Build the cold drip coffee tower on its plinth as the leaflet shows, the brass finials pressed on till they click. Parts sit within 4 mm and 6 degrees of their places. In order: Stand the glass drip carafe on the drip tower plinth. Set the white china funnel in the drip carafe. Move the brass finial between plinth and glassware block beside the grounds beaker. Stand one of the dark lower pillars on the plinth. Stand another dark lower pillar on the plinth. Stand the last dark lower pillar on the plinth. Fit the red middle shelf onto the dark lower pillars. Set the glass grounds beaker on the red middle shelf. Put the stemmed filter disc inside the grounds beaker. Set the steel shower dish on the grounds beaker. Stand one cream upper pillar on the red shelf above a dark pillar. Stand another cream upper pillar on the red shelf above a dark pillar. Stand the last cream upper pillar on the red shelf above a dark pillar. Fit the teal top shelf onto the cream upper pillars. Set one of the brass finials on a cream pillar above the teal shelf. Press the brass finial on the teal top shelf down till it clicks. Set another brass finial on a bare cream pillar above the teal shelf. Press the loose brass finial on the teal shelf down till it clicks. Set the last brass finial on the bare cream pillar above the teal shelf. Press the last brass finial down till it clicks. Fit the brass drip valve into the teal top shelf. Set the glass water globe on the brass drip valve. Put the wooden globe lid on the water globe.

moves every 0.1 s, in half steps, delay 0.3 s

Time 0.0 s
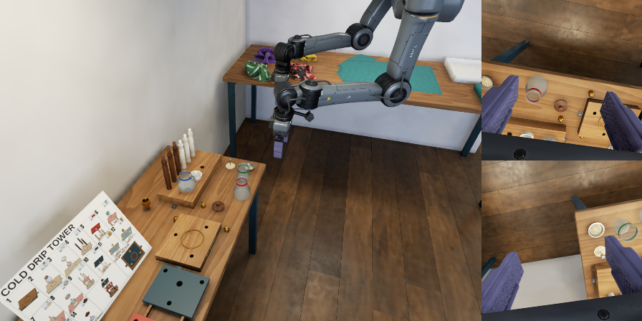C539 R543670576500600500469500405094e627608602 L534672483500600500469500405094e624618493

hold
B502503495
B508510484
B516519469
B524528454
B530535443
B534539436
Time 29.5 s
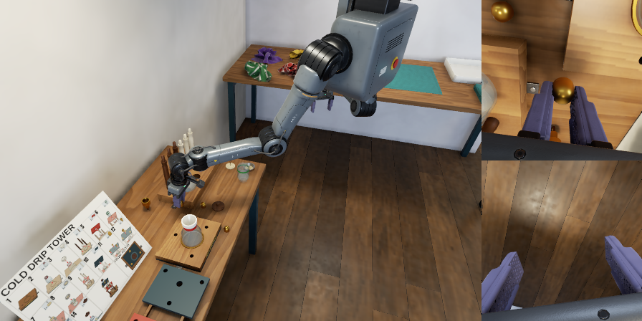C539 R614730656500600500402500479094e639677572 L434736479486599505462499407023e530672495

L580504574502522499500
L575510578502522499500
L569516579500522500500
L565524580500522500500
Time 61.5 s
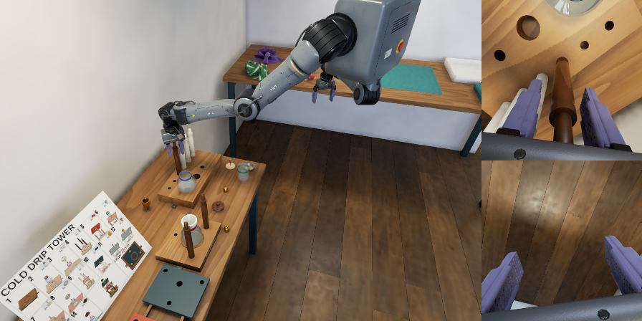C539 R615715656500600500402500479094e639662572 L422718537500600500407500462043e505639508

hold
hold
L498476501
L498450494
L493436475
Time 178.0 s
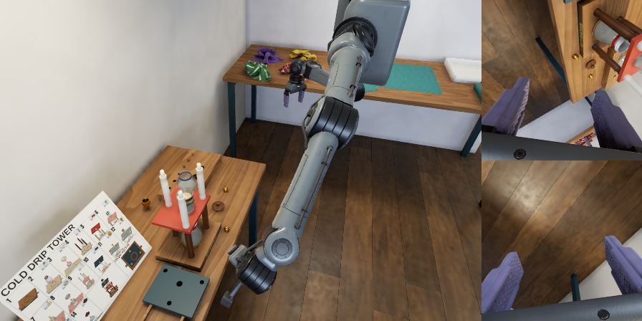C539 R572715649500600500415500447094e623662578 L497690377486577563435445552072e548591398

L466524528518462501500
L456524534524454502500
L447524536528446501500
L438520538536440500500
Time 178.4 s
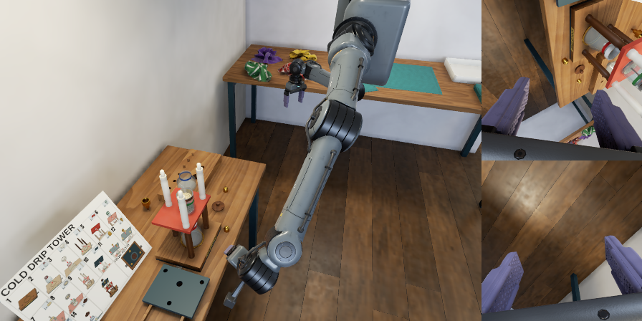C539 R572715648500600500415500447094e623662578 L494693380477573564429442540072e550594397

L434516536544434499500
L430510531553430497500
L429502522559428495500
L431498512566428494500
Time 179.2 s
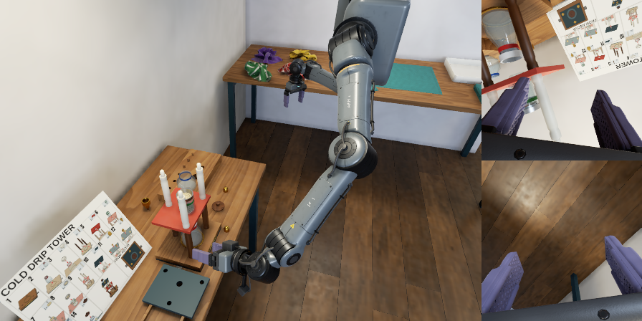C539 R572715648500600500415500447094e623662578 L467699393420534549440458432072e567620403

L486508473588440500500e528564562
L500514470586444504500
L512522473582450505500
L520530477579456505500
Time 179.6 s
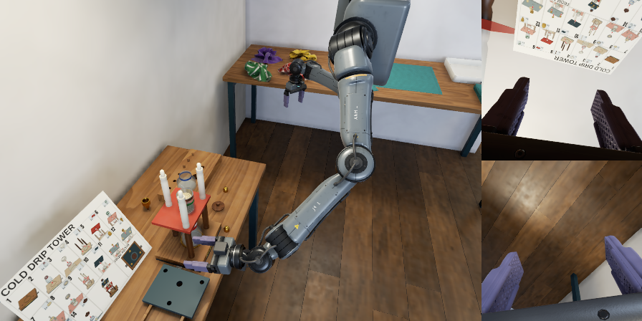C539 R572715649500600500415500447094e623662578 L457698390403514518485517403072e575637415

L525534480573460507500
L529536485565464508500
L530534492556470507500
L529532495548474506500
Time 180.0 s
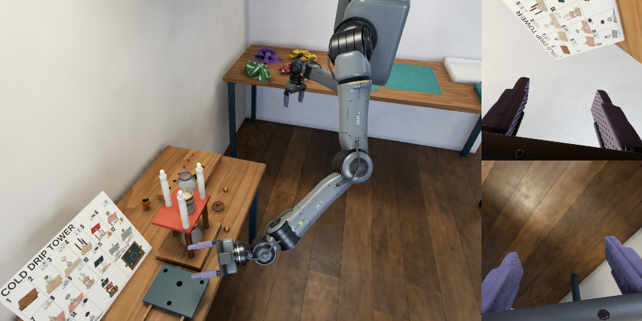C539 R572715649500600500415500447094e623662578 L459703384402510486517573434072e580649430

L525528496536480505500
L517520499525486503500
L510512500515492503500
L506506501506496501500
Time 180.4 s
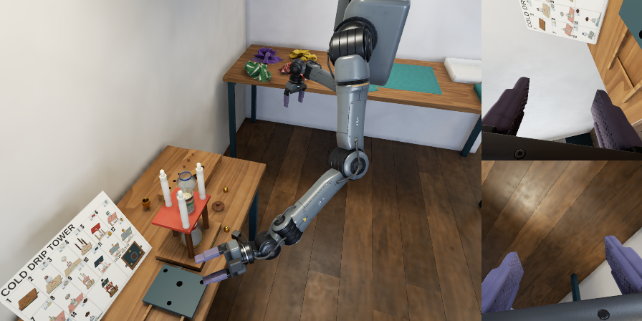C539 R572715649500600500415500447094e623662578 L466711382407515468523595478072e582655442

hold
L500500500500500500500
hold
hold
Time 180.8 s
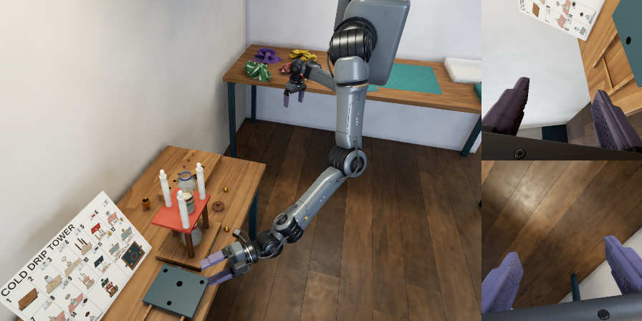C539 R572715649500600500415500447094e623662578 L469714382409518463522597492072e582657446

R500504500 L500504500e498508504
R500516500e500518500 L500516500e498518504
R500530500e500532500 L498530501e500532500
R500544500e501540502 L500542500e497540500
R500552500e506542505 L500552500e492542499
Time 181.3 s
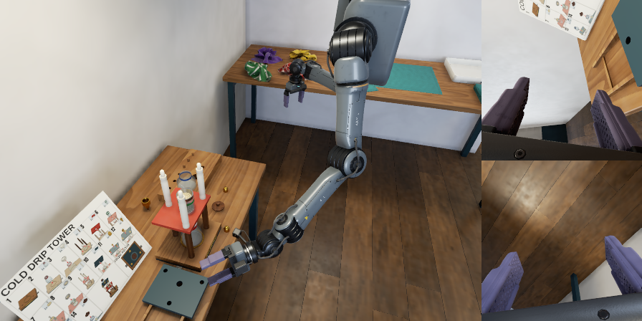C539 R572715649500600500415500447094e623662578 L469714382409518463522597492072e582658447

R500546500e505540504 L500546500e494540499
R501540502e500540500 L500538500e500538500
R500538500e499540498 L500538500e502540499
R500540500e500540500 L500540500e500540500
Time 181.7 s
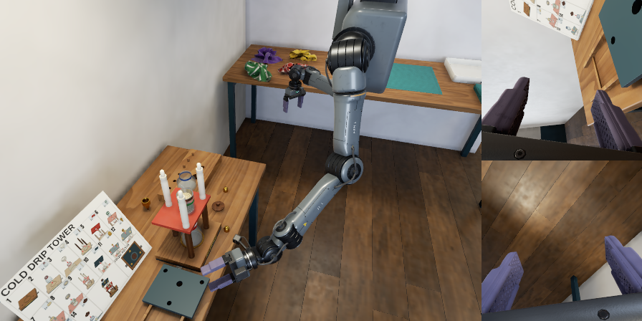C539 R571725648500600500415500447094e624670579 L469724382409518463522597492072e581666447

R500538500e500540500 L500538500e500540500
R500540500e500540500 L500540500e500540500
R500540500e499540498 L500540500e500540500
R502538499e499540498 L500536500e502540499
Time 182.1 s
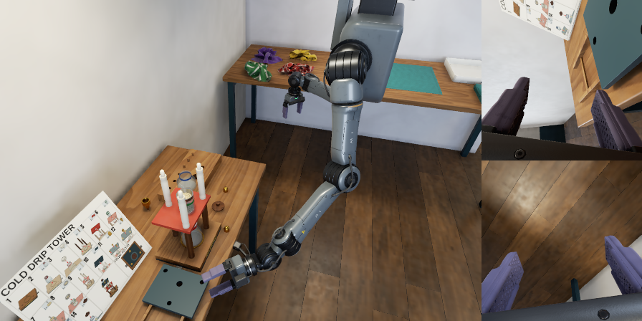C539 R571734649500600500415500447094e624679579 L469733382409518463522597492072e581675447

R500530500e494540495 L500530500e507540500
R500516500e494528495 L500518500e508530501
hold
hold
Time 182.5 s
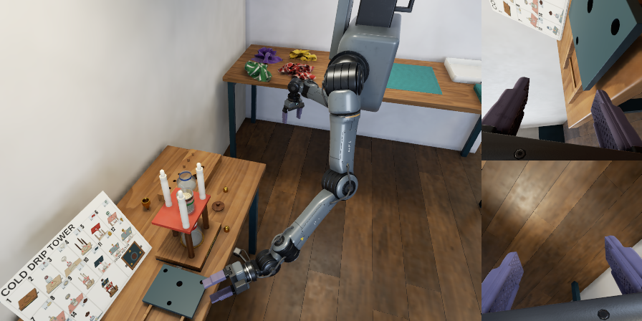C539 R572742649500600500415500447094e624688579 L469740382409518463522597492072e581683447

hold
hold
hold
L491508502
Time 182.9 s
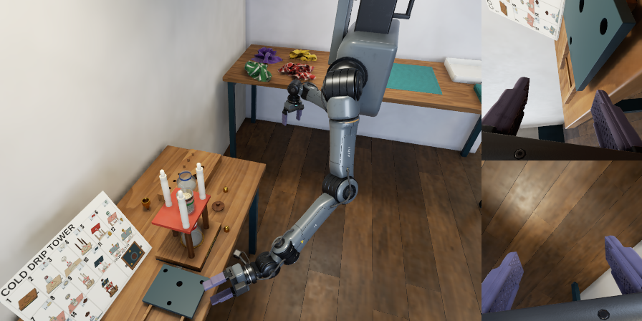C539 R572745649500600500415500447094e623692578 L469743382409518463522597492072e582687447

L484516505
L480516507
L480514507
L482510506
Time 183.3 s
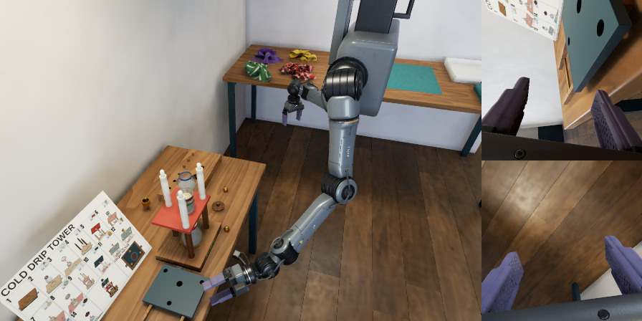C539 R572745648500600500415500447094e623692578 L468744382409518463522597492072e581687447

L482506506
L484502505
L484500505
L485500504
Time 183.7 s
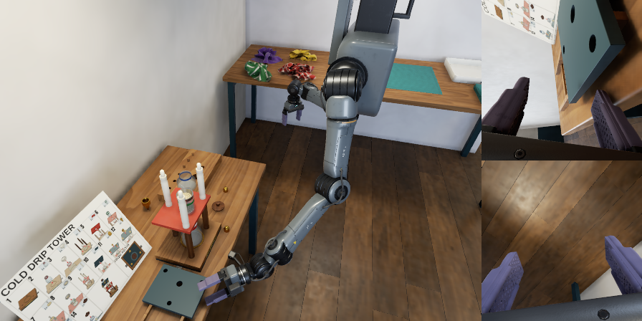C539 R572745648500600500415500447094e623692578 L463747383409518463522597492072e576687447

L486500505
L491500505
hold
hold
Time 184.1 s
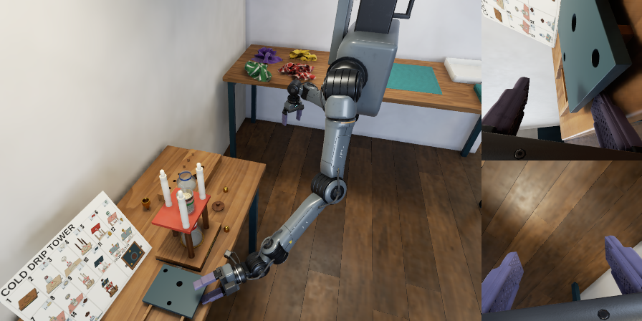C539 R572745648500600500415500447094e623692578 L460748385409518463522597492072e573687447

L502500499500502500460
L502500499500502500460
L500500500500500500460
hold
L498500501500500500460
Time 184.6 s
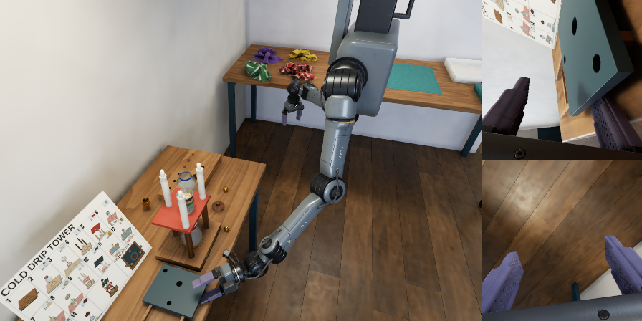C539 R572745649500600500415500447094e623692578 L459748385409518464522597492072e572687447

L499500498500500500460
L500500497500500500468
hold
hold
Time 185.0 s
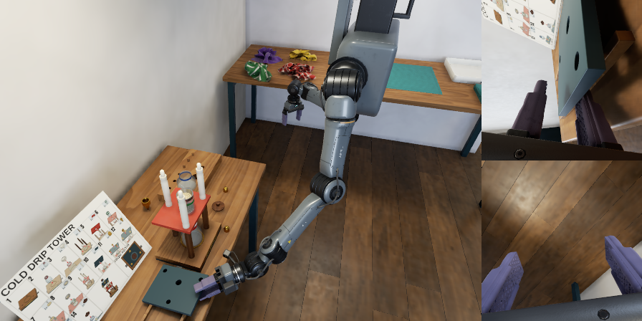C539 R572745649500600500415500447094e623692578 L459748385409518464522597492035e572687447

hold
L501502502
L501502502
hold
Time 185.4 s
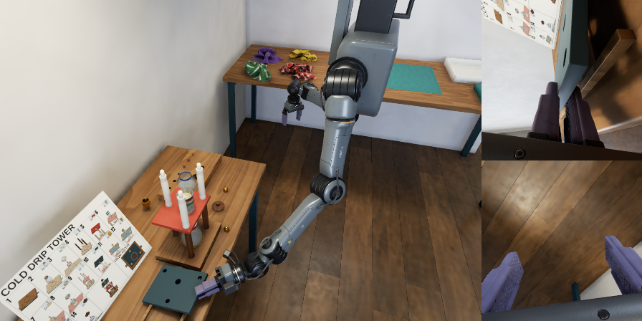C539 R572745649500600500415500447094e623692578 L459747385408518464522597492012e572687447

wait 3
L501504502
hold
hold
L501502502
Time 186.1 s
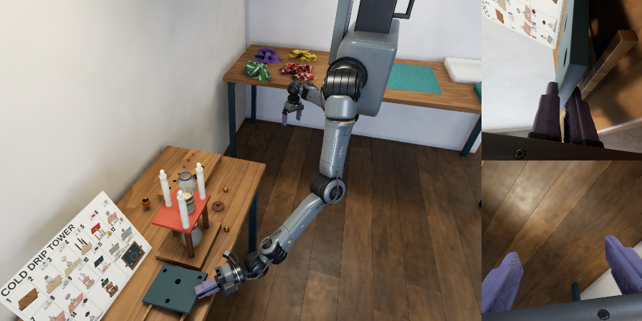C539 R571745648500600500415500447094e623692578 L459747385408517464521597493012e572687447

hold
L501500502
L501480502
L500456500
L491428489
L479408479
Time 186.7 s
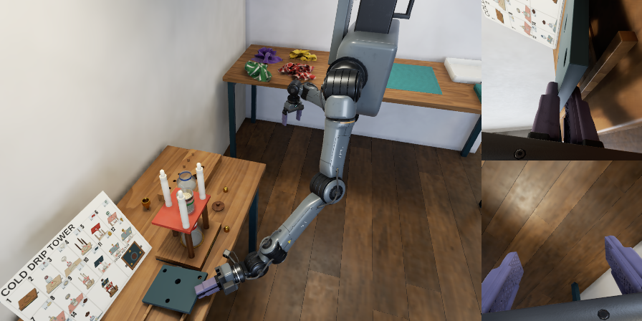C539 R571745648500600500415500447094e623692578 L459747385409518464522597493012e572687447

L469400473500502503500
L468404472501506504500
L468410474504518505500
L467416477505530504500
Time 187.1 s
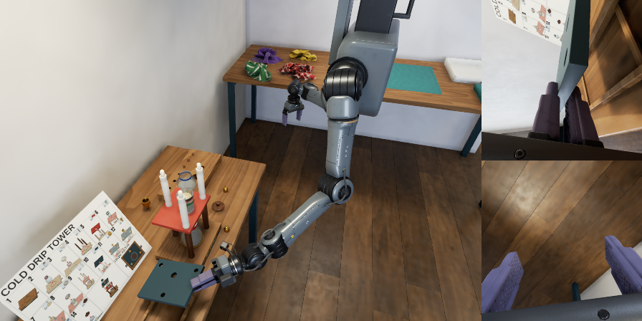C539 R572745649500600500415500447094e623692578 L457734383409519464524597492012e578687447

L467416477505534504500
L467418477505534504500
L467418483505534504500e468436416
L468418484505534504500
